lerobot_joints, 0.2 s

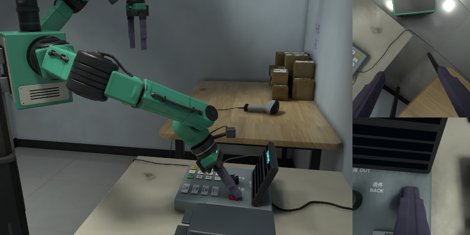R joints 98 91 -124 88 -125 42 64, 427 -539 59, 40 -41 -82, -71 -70 0, 0. L joints 136 7 -94 83 135 -98 77, 386 -54 422, 0 0 -100, 0 100 0, 80. Torso joints 742. Camera -109 -1101 513, 50 81 -30, 85 -53 -2
{"right_j1.pos": 97.9, "right_j2.pos": 91.1, "right_j3.pos": -123.8, "right_j4.pos": 87.9, "right_j5.pos": -124.5, "right_j6.pos": 42.1, "right_j7.pos": 63.9, "right_grip.pos": 0, "left_j1.pos": 136.1, "left_j2.pos": 7.3, "left_j3.pos": -94.0, "left_j4.pos": 82.6, "left_j5.pos": 135.2, "left_j6.pos": -97.7, "left_j7.pos": 76.9, "left_grip.pos": 100, "t1.pos": 741.8}

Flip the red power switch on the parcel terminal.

{"right_j1.pos": 98.5, "right_j2.pos": 92.1, "right_j3.pos": -122.9, "right_j4.pos": 88.5, "right_j5.pos": -123.6, "right_j6.pos": 43.4, "right_j7.pos": 62.1, "right_grip.pos": 0, "left_j1.pos": 136.0, "left_j2.pos": 7.2, "left_j3.pos": -94.0, "left_j4.pos": 82.4, "left_j5.pos": 135.1, "left_j6.pos": -97.8, "left_j7.pos": 76.9, "left_grip.pos": 100, "t1.pos": 741.7}
